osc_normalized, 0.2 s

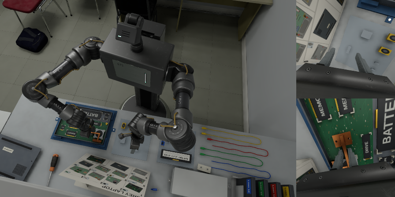R 454 -183 27, 0 -2 -100, -99 -16 1, 16. L 456 119 103, 29 -11 -95, -93 -27 -25, 65. Base. Camera 647 280 1239, -41 -15 -90, -35 94 0

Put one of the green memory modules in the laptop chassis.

[0.002, 0.000, 0.018, 0.000, 0.000, 0.000, 0.71, 0.008, 0.006, 0.005, -0.014, 0.000, 0.028, -0.18, 0.000, 0.000, 0.000]
